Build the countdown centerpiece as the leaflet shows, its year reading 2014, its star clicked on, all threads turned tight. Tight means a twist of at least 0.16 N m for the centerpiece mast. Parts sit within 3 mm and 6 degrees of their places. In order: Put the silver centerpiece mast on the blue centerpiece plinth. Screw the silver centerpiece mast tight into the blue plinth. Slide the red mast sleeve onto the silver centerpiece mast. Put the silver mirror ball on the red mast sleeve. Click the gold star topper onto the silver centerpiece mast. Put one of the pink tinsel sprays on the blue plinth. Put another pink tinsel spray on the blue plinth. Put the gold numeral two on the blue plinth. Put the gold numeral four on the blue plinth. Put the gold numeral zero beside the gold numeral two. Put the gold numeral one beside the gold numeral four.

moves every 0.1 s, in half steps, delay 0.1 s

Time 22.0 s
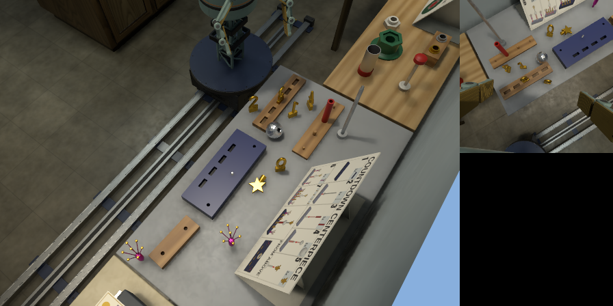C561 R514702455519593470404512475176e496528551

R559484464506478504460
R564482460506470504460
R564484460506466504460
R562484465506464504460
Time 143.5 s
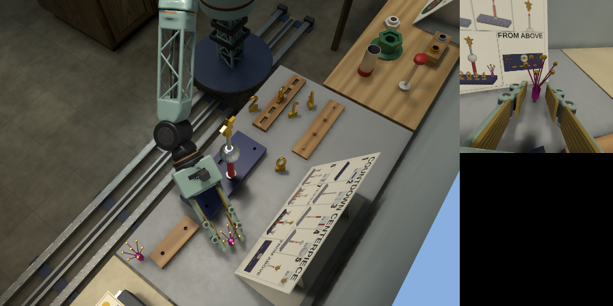C561 R489757321544551426414500449044e467635471

R500500500500500500460
R500500500500500500460
R500500500500500500466
hold
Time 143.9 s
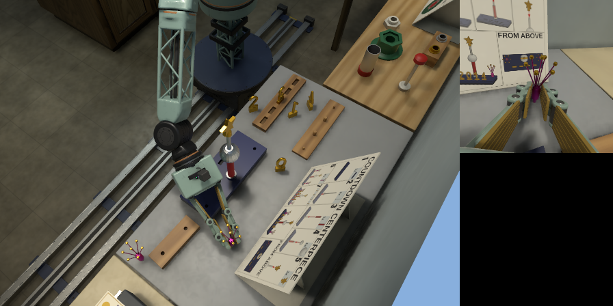C561 R489757321544551426414500449017e467635471

hold
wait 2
R495478504
R486456514
R466446535
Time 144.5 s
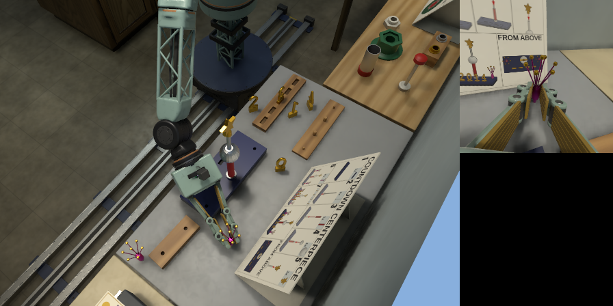C561 R488752322543551425414500450016e466630472

R445452554503498501500
R430464565502496499500
R427474570
R426484573504492499500
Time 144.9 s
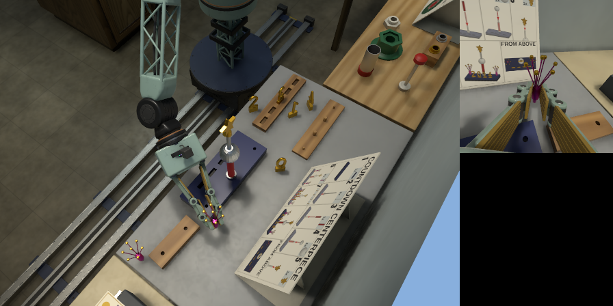C561 R476744333543551425413499450016e460619477

R430484578
R434486583502494499500
R444488588502494499500
R462492596504492499500
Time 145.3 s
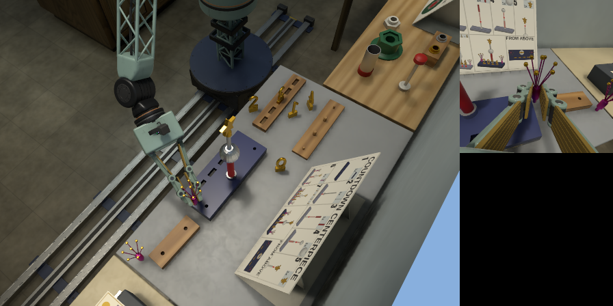C561 R462741350544551426415499448016e449609484

R479494603
R503496603504494499500
R527500599504492499500
R552502588
